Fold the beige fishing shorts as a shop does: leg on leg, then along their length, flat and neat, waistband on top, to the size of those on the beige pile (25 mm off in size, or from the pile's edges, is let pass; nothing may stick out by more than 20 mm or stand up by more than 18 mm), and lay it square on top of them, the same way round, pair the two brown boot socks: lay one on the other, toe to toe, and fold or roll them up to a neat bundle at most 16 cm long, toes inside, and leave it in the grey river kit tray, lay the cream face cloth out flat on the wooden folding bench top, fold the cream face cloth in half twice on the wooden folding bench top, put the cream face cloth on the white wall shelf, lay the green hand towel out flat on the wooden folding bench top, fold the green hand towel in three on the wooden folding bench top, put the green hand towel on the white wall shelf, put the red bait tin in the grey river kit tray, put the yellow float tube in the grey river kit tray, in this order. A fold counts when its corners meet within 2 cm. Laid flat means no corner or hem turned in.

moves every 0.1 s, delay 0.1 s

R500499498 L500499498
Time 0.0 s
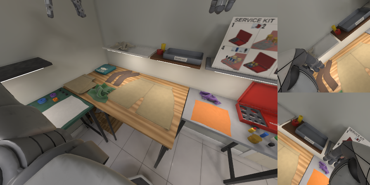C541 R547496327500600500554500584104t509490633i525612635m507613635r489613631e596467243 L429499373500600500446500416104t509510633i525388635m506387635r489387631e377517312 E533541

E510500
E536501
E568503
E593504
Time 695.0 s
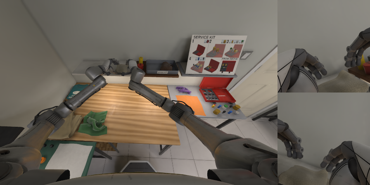C548 R477609417462575554504443582059t512513634i525589635m506589635r489589631e558610312 L454608419543575551496558418060t512487634i525411635m506411635r488411631e390604297 E500548

R502484501491499500500e511472520 L490483504490500501500
R502485502490498500500e507472518 L491483508489501501500
R502487503490498500500e502475515 L490485511488501501500
R501488504490498500500 L489486513488500501500
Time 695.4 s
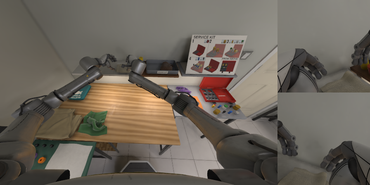C548 R477602418461581543503454589059t512513634i525589635m506589635r489589631e562600319 L449602421543581539496545411060t512487634i525411635m506411635r488411631e383589303 E500548

R502489505490498500500 L488487516488500501500
R501489507490498500500 L488488519488500502500
R501491508491498500500 L488489522488500502500
R500493508491498500500 L488491523489499501500
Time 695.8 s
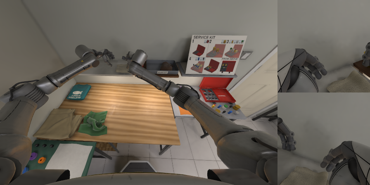C548 R477598420459586530500468595059t512513634i525589635m506589635r489589631e562591324 L444598427542587524495529404060t512487634i525411635m506411635r488411631e383573311 E500548

R500495507492499500500 L491493519491499501500
R500496505494499500500 L493496513494500501500
L497497506497500501500
R501498499
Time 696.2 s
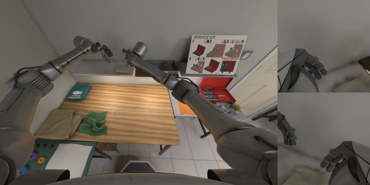C548 R476597423459589518498479598059t512513634i525589635m506589635r489589631e558584327 L439596435542590511495515401060t512487634i525411635m506411635r488411631e391563319 E500548

hold
hold
hold
hold
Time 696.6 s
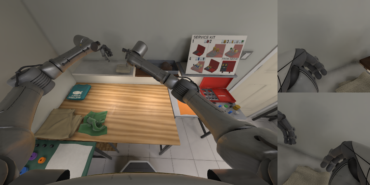C548 R476597423459589518497479598059t512513634i525589635m506589635r489589631e558583328 L439595436541590511495514401060t512487634i525411635m506411635r488411631e392563320 E500548

hold
L502499498
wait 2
R501499500501500500500t501503500i500497500m500497500r500497500 L503499500t501497500i500504500m500504500r500504500
R500499502502500500500t501507500i500493500m500493500r500493500 L505500503501500500500t501493500i500507500m500507500r500507500
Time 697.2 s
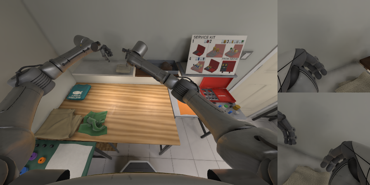C548 R476597423459589518497479598059t512513634i525588635m506589635r489589631e558583327 L439595436541590511495514401060t512487634i525411635m506411635r488411631e393563320 E500548

R499499504504501500500t502510500i500490500m500490500r500490500 L507500506502500500500t502490500i500510500m500510500r500510500
R499499505505501499500t502511500i500489500m500489500r500489500 L507500507503500501500t502489500i500511500m500510500r500510500
R498500505505501499500t502510500i500489500m500489500r500489500 L508501507503500501500t502490500i500511500m500511500r500511500
R498500505505501500500t501507500i500495500m500496500r500495500 L509501507503500501500t501492500i500504500m500505500r500505500
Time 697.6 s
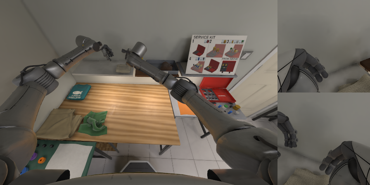C548 R476597426460589522498475597040t514523634i525578635m506579635r489579631e557584327 L441596439541590513495516401040t514478634i525422635m506421635r488421632e396563321 E500548

R498500505505501500500t500502500i500496500m500496500r500496500 L508501507503500501500t500498500i500504500m500504500r500504500
R499500505505501500500t500502500 L508501506503500501500i501500500m500501500
R499500506505501500500t500507498i500494498m500497499 L508502506503500501500t500492498i500506499m500504499
R499501506505501499500t500499500i500499500m500499500 L507503506503500501500t500499500i500501500m500501500
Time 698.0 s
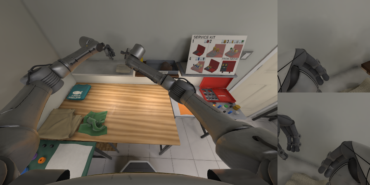C548 R474597429461587530499467594026t515529634i525571635m506571635r489572631e554585327 L444597444540590517494521402027t515472634i525428635m506428635r488428632e401564324 E500548

R498501505505501500500t500501500i500499500 L507504505503500500500t500497500i499502500m500501500
R499501505505502500500t501512497i499494499m500497499 L507503505503500500500t500502501i500498500m500499500
R499501505505502500500t500499501i500501501m500500501 L507504504503500501500i500499500m500499500
R499502504505501500500i500503501m500501501 L508503504503500501500
